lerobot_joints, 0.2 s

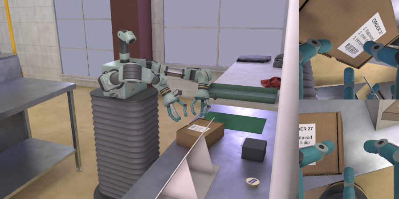R joints 115 32 -117 133 -149 97 27, 496 -159 188, 60 -12 -79, -56 -77 -31, 50, tips 0 -33 146, 29 17 146, -29 16 147. L joints 77 30 -69 97 -120 92 17, 538 36 148, 9 -48 -87, 93 -27 24, 52, tips 0 33 146, 32 -19 147, -28 -16 147. Torso joints 333. Base. Camera 1199 -1646 846, -49 81 -32, 86 51 -3
{"right_j1.pos": 115.3, "right_j2.pos": 32.3, "right_j3.pos": -116.8, "right_j4.pos": 133.3, "right_j5.pos": -148.8, "right_j6.pos": 96.8, "right_j7.pos": 27.3, "right_grip.pos": 35, "right_thumb_x.pos": 0.0, "right_thumb_y.pos": -32.6, "right_thumb_z.pos": 146.4, "right_index_x.pos": 28.6, "right_index_y.pos": 16.5, "right_index_z.pos": 146.5, "right_middle_x.pos": -28.7, "right_middle_y.pos": 16.2, "right_middle_z.pos": 146.9, "left_j1.pos": 76.5, "left_j2.pos": 30.1, "left_j3.pos": -69.2, "left_j4.pos": 97.1, "left_j5.pos": -120.1, "left_j6.pos": 91.8, "left_j7.pos": 17.0, "left_grip.pos": 37, "left_thumb_x.pos": 0.0, "left_thumb_y.pos": 32.6, "left_thumb_z.pos": 146.4, "left_index_x.pos": 31.9, "left_index_y.pos": -18.9, "left_index_z.pos": 146.8, "left_middle_x.pos": -28.2, "left_middle_y.pos": -16.3, "left_middle_z.pos": 146.8, "t1.pos": 332.8, "forward.pos": 0.0, "left.pos": 0.0, "turn_left.pos": 0.0}

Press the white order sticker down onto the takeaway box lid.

{"right_j1.pos": 115.3, "right_j2.pos": 32.3, "right_j3.pos": -116.9, "right_j4.pos": 133.2, "right_j5.pos": -148.8, "right_j6.pos": 96.7, "right_j7.pos": 27.3, "right_grip.pos": 35, "right_thumb_x.pos": 0.0, "right_thumb_y.pos": -32.8, "right_thumb_z.pos": 146.4, "right_index_x.pos": 28.5, "right_index_y.pos": 16.0, "right_index_z.pos": 146.4, "right_middle_x.pos": -28.5, "right_middle_y.pos": 15.9, "right_middle_z.pos": 146.8, "left_j1.pos": 78.1, "left_j2.pos": 36.5, "left_j3.pos": -68.4, "left_j4.pos": 96.0, "left_j5.pos": -115.6, "left_j6.pos": 93.7, "left_j7.pos": 9.5, "left_grip.pos": 35, "left_thumb_x.pos": 0.0, "left_thumb_y.pos": 32.7, "left_thumb_z.pos": 146.4, "left_index_x.pos": 28.7, "left_index_y.pos": -16.9, "left_index_z.pos": 146.5, "left_middle_x.pos": -28.3, "left_middle_y.pos": -16.5, "left_middle_z.pos": 146.7, "t1.pos": 332.8, "forward.pos": 0.0, "left.pos": 0.0, "turn_left.pos": 0.0}
